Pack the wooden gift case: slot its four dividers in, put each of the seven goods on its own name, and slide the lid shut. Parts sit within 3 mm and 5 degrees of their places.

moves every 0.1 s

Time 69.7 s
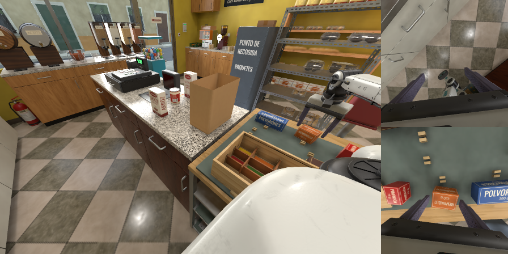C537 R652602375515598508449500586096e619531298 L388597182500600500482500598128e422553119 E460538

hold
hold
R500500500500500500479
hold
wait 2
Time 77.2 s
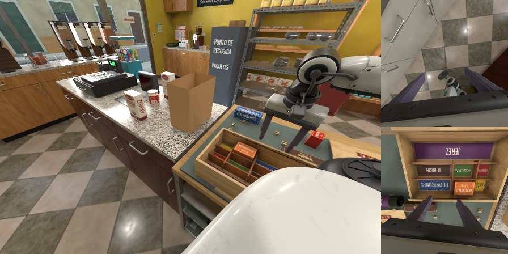C537 R576581332512599512429500570078e623519277 L388597182500600500482500598128e424553117 E460538

L500500501 B500500438
R501500499 B500500432
R501500499500501500500 B500500428
B500500424
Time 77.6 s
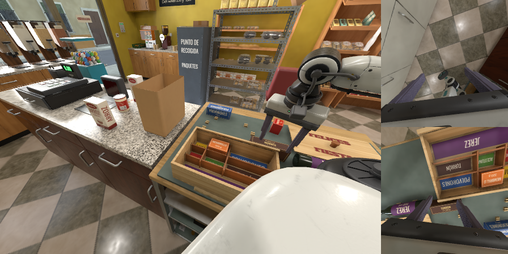C537 R576581332512599512429500571078e625519274 L388597182500600500482500598128e421553119 E460538

B500500421
B500500420
B500500419
B500500419
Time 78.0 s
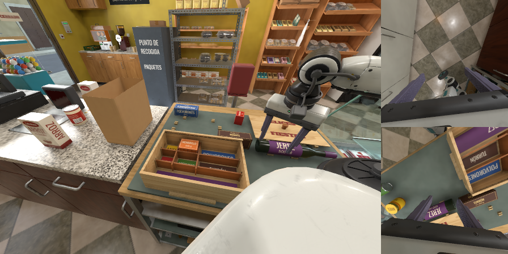C537 R576581332512599512429500571078e623519277 L388597182500600500482500598128e424553116 E460538

B500500421
B500500423
B500500426
B500500430
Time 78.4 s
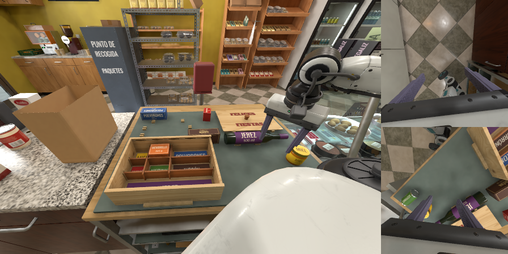C537 R576581332512599512429500571078e623519277 L388597182500600500482500598128e424553117 E460538

B500500435
B500500440
B500500446
B500500454
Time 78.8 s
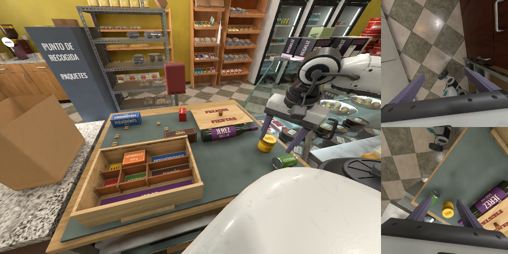C537 R576581332512599512429500571078e625519274 L388597182500600500482500598128e421553119 E460538

R499500501 B500500462
L500500499 B500500470
B500500478
B500500486
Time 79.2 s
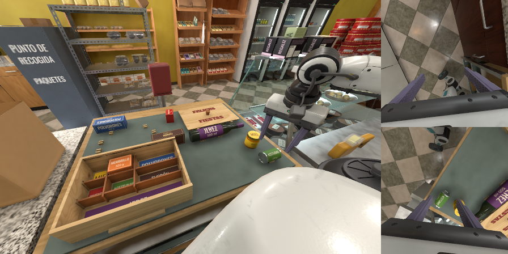C537 R576581332512599512429500571078e624519275 L388597182500600500482500598128e422553119 E460538

R499500500 L500500499
hold
hold
R500500500500499500500
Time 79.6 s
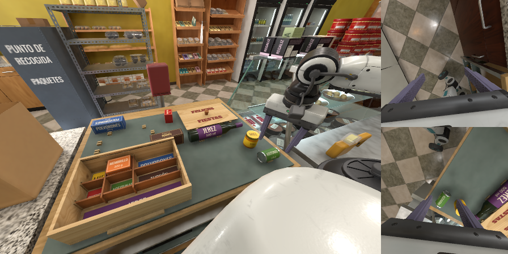C537 R575581332512599512429500571078e624519275 L388597182500600500482500598128e422553119 E460538

hold
hold
R491501509499502501500
R482502519498505502500
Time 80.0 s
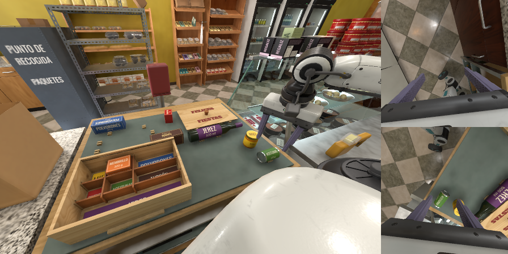C537 R573582335511599511430500572078e624519278 L388597182500600500482500598128e421553119 E460538

R473503528496507504500
R468503534496509505500
R465503536496509505500
R464503537497509505500
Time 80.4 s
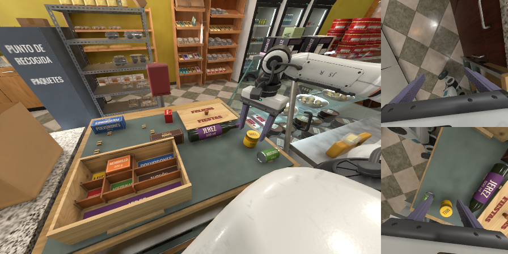C537 R559583349505600503440501580078e617525300 L388597182500600500482500598128e422553119 E460538

R464503537497509505500
R465503537498509506500
R465504537498509506500
R465503537498509505500
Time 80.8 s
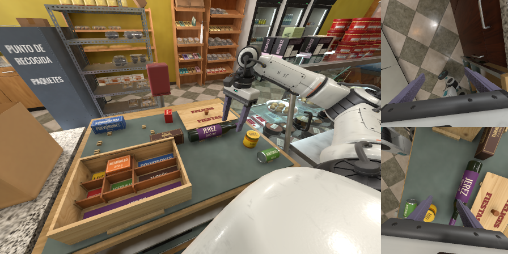C537 R543584365497600498452501588078e603539320 L388597182500600500482500598128e422553119 E460538

R464503537498509505500e462522530
R466503536499509506500
R473501529500507505500
R482501520500505503500
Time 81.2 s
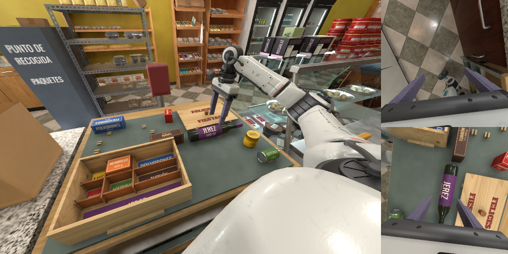C537 R530586378489599495463501593078e587546331 L388597182500600500482500598128e422553119 E460538

R491500511
hold
hold
hold
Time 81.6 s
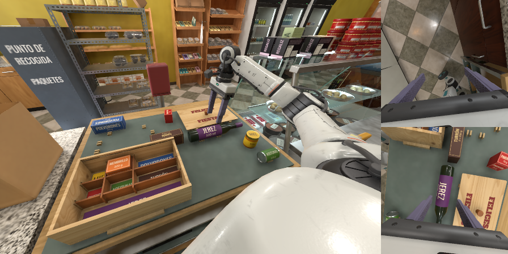C537 R529585380488599496464500593078e584547333 L388597182500600500482500598128e422553119 E460538

hold
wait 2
R505510500500501500500
R509521500
R507530500500501500500
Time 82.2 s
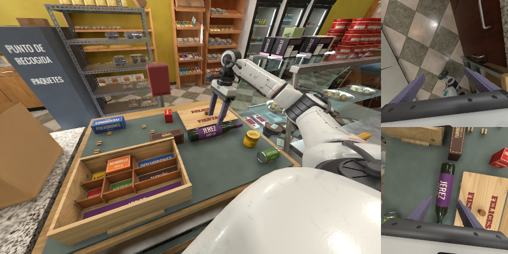C537 R531590380489599496465500594078e587547331 L388597182500600500482500598128e422553119 E460538

R502535500
R500534500
R500529500
R500522500
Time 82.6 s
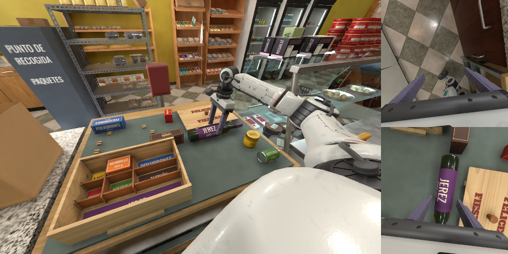C537 R531604380489599496466500594078e590550329 L388597182500600500482500598128e422553119 E460538

R500515500
R500507500
R501502500
hold
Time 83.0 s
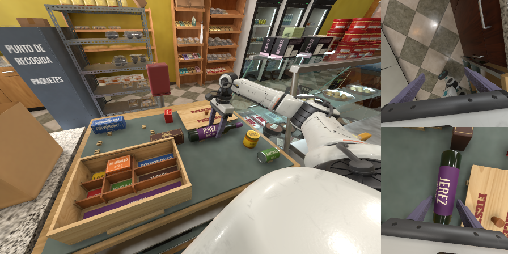C537 R531608380488599496466500594078e590551329 L388597182500600500482500598128e422553119 E460538

R500500500500500500460
R500500500500500500460
R500500500500500500460
hold
R500500500500500500460
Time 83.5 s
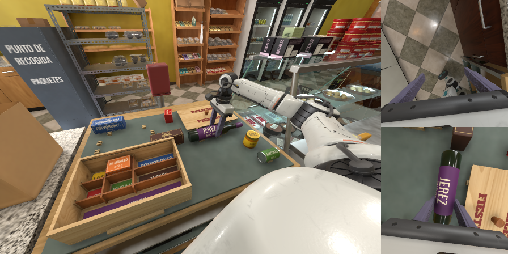C537 R531608380489599496466500594059e590551329 L388597182500600500482500598128e422553119 E460538

R500500500500500500490
R500500500500500500490
R500500500500500500490
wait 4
R499486500
R499470500
R496452498
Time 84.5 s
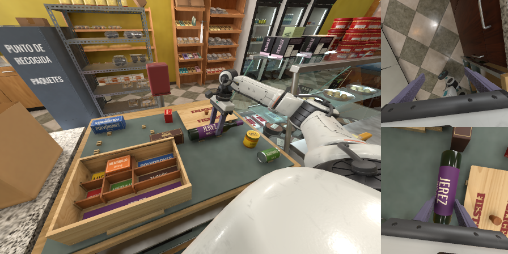C537 R531603380490599496466501594059e590550329 L388596182500600500482500598128e422553119 E460538

R493443491
R485447481
R478458472501499500500e493491505
R472473464501498499500e495489504
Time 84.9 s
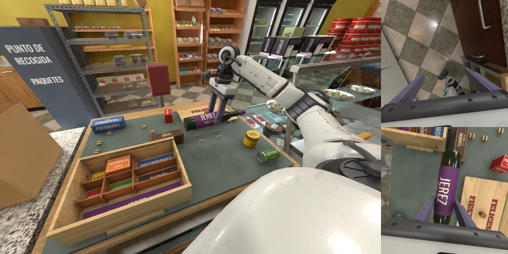C537 R526583373490599497466499594059e586546332 L388596182500600500482500598128e422553119 E460538

R468485459500498499500e492492505
R466492456e489494506
R465495456499498500500e487492507
R465496456500498499500e485491508
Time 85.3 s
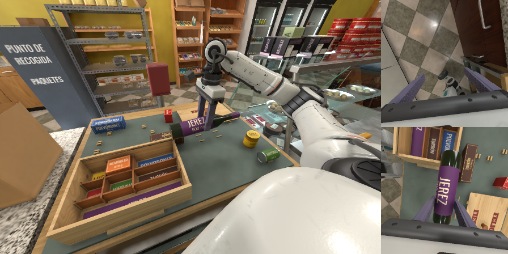C537 R513579357492600498464499593059e582542334 L388597182500600500482500598128e422553119 E460538

R465496456500498499500e478488510
R465496456e474488510
R466496456500498500500e472487509 Le500499500
R466495456500498499500e468484509
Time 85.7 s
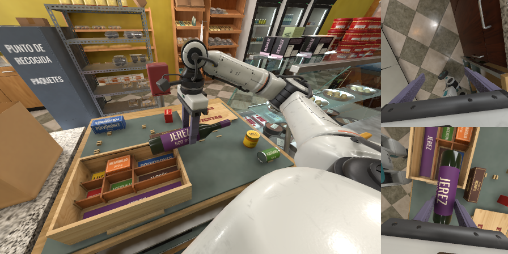C537 R497579335495600499461499592059e570537339 L388596182500600500482500598128e421553119 E460538

R466495456e462481507
R465496456499498500500e458484505
R466496456500498499500e458482503
R466495457500498499500e453481499
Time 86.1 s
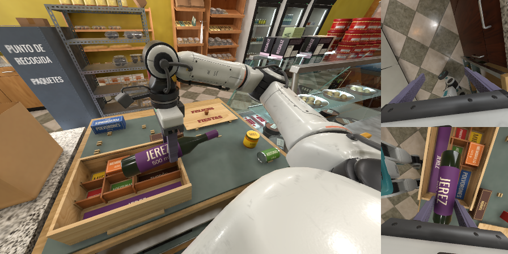C537 R482578316499600500459500591059e552530341 L388597182500600500482500598128e422553119 E460538

R467495459e454486496
R474496466500499500500e462492495
R481496476500499500500e472495495
R490497488e486498497
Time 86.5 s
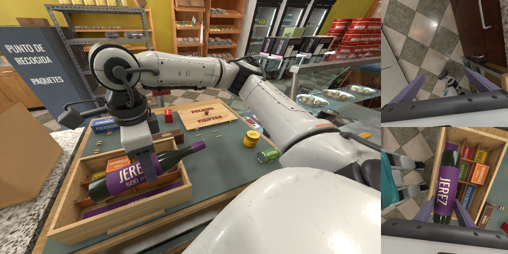C537 R471577302501600501458500591059e534525339 L388597182500600500482500598128e422553119 E460538

Re497499499
hold
hold
hold
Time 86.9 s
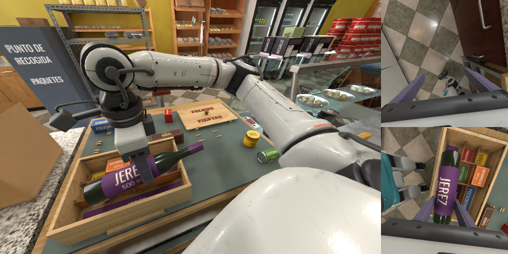C537 R470577301500600500458500591059e533525339 L388596182500600500482500598128e422553119 E460538

hold
hold
R502505500501500499500
R503514500502501496500
R501521499503501494500
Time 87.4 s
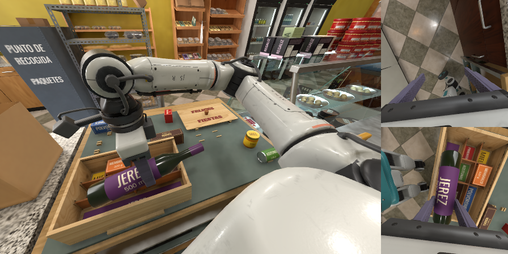C537 R471581301504600502458500591059e532526338 L388596182500600500482500598128e422553119 E460538

R498523498503500494500e483500495
R498521498502500496500e489495496
R499517498e495499498
R500515498500500500500e498505500
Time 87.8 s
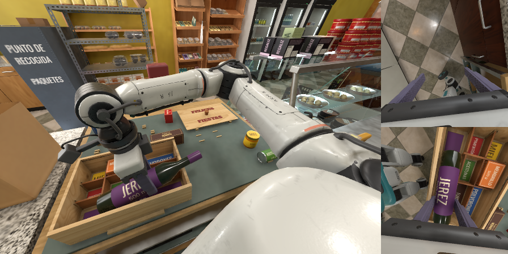C537 R470592301511599505459500591059e527527337 L388597182500600500482500598128e422553119 E460538

R501514498e498507500
R500511498e499505500
R500508499e502502501
R500503500
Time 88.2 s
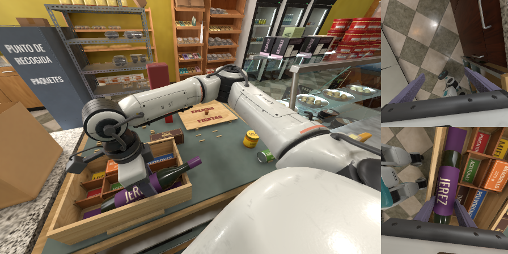C537 R470598300511599505459500591059e526529337 L388597182500600500482500598128e422553119 E460538

R500502501500500500510
R500500501500500500506
hold
hold
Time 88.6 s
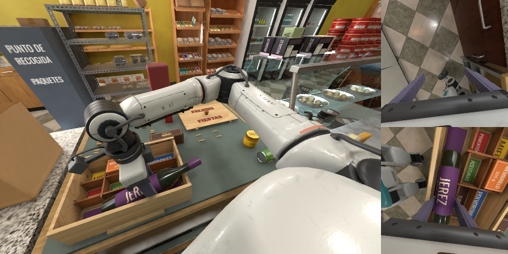C537 R470598301511599506459499591068e526530337 L388596182500600500482500598128e422553119 E460538

hold
hold
hold
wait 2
R501492499
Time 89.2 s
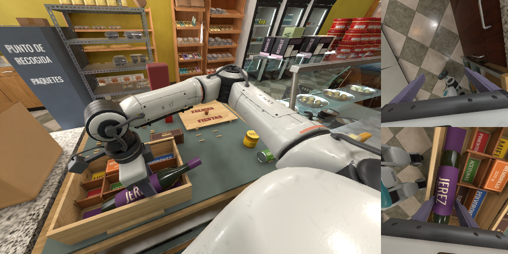C537 R470598301511599505459500591065e526529337 L388596182500600500482500598128e422553119 E460538

R500483500
R500470499
R503462501500500500481
R516465506
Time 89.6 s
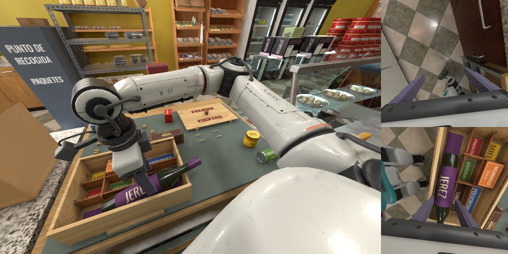C537 R471586301511599505458500591065e527524337 L388596182500600500482500598128e422553119 E460538

R530473513e535481505
R541485518e547483505
R546494519e552495505
R547499519e554506504
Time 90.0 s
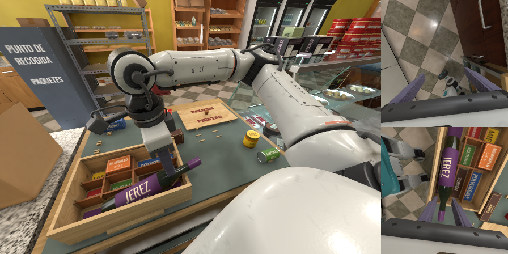C537 R484579307510599505459499591046e546519339 L388597182500600500482500598128e422553119 E460538

R544500519499500500500e553509500
R535500515
R525499510
R513499505
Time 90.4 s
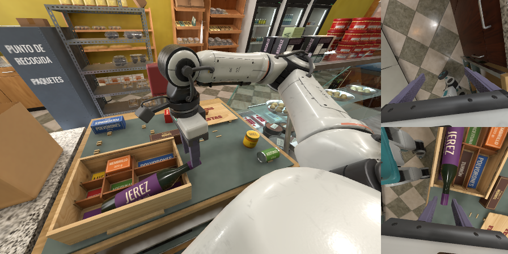C537 R502579314510599504458500591046e565522338 L388597182500600500482500598128e422553119 E460538

hold
hold
hold
hold
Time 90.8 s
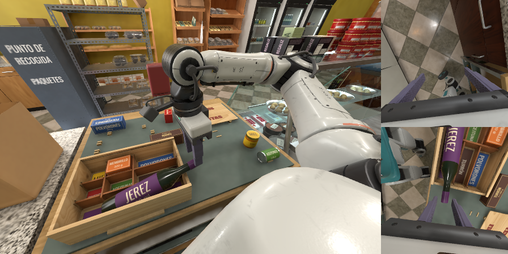C537 R503579315510599504459500591046e566522338 L388597182500600500482500598128e422553119 E460538

hold
hold
R499509501
R498518502
R499520501
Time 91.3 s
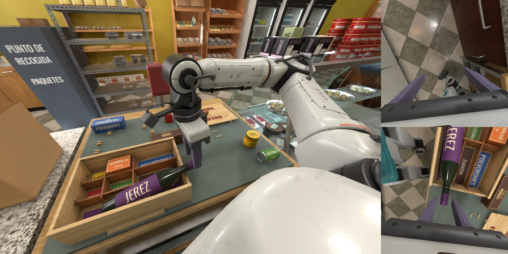C537 R503584315510599504459500591046e566524339 L388597182500600500482500598128e422553119 E460538

R500519500
R500516500
R500512500
R500507500
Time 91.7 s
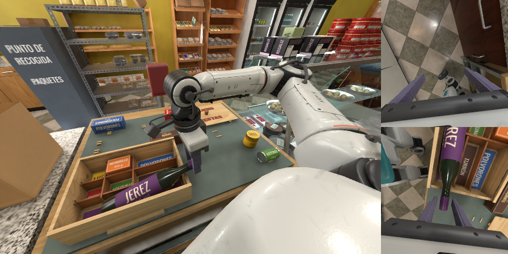C537 R503589315510599504459500591046e566527339 L388597182500600500482500598128e422553119 E460538

hold
hold
R500499500500500500460
R500499500500500500460
R500500500500500500460
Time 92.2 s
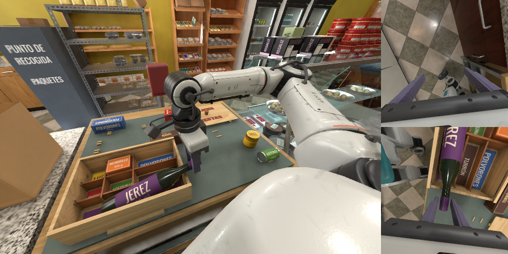C537 R503590315510599504459500591028e566528339 L388597182500600500482500598128e422553119 E460538

R500500500500500500462
hold
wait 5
R494497497501500499500
R488495493501501499500
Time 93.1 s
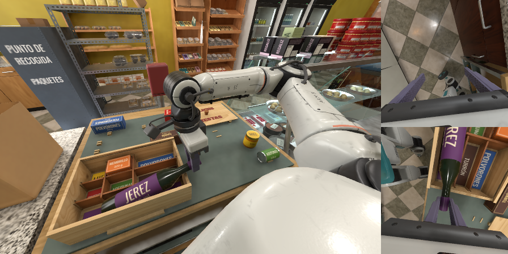C537 R502590315511599505459500591028e564527339 L388596182500600500482500598128e421553119 E460538

R480496488501502499500e472491503
R475498485500503500500e468491502
R474499483500503500500
R475499483499503501500
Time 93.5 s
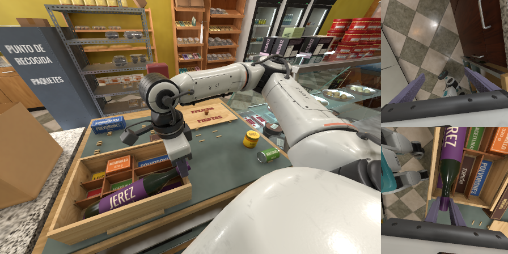C537 R494589310512599505462500592028e551524340 L388597182500600500482500598128e422553119 E460538

R477502485499503502500
R481507488498502504500
R490515494497501508500
R499521499497500510500
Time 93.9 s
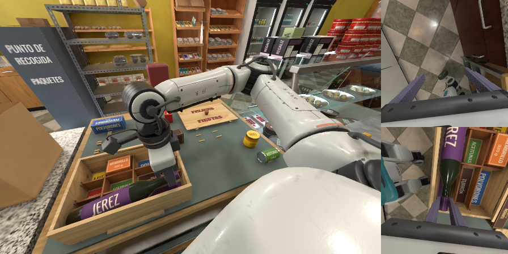C537 R486592304509600503465500594028e546526341 L388597182500600500482500598128e422553119 E460538

R503523501496500511500
R504523501496500510500
R503518501497500508500
R502513500498500506500
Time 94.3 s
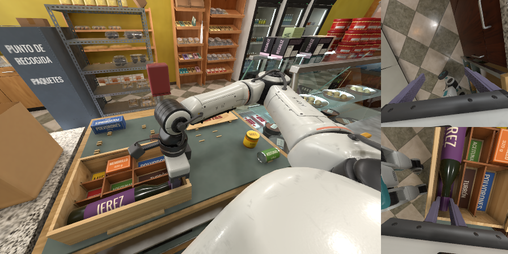C537 R487603304493600497466500594028e558534341 L388597182500600500482500598128e422553119 E460538

R502510500499500504500
R502509500499500503510
R501506500499500502507
hold
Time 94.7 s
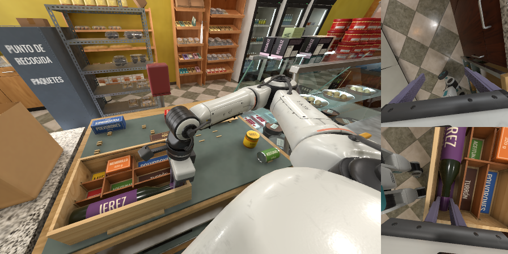C537 R487607304487599495466500594028e563537340 L388597182500600500482500598128e422553119 E460538

hold
hold
hold
hold
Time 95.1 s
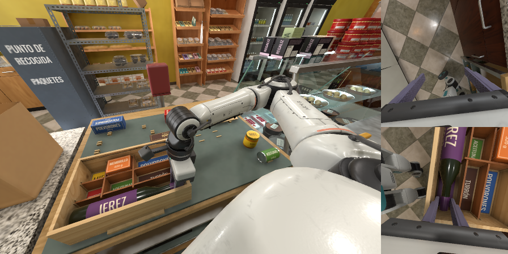C537 R487607304487599495466500594035e563537340 L388597182500600500482500598128e422553119 E460538

hold
R500491500
R500480500e499487499
R500470500
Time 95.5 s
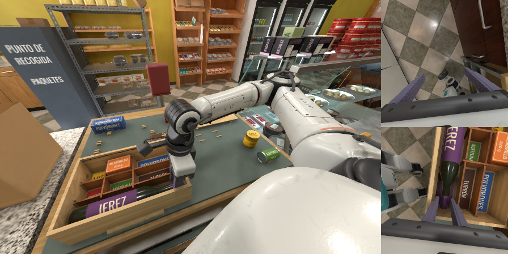C537 R487601304487599495466500594035e563534340 L388596182500600500482500598128e422552119 E460538

R501462501
R506456503500503499500
R515457506500507499540
R530473511500514499540
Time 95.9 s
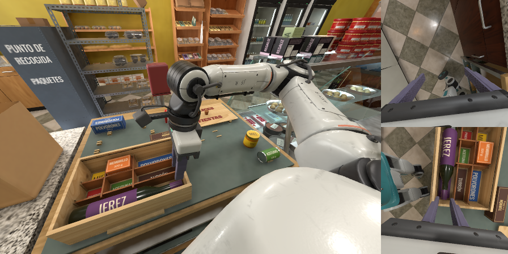C537 R492583306487599497473500596035e567527339 L388596182500600500482500598128e422553119 E460538

R544491517500520498540
R551500520500523497540
R552502519500524497540
R552503519500524497540
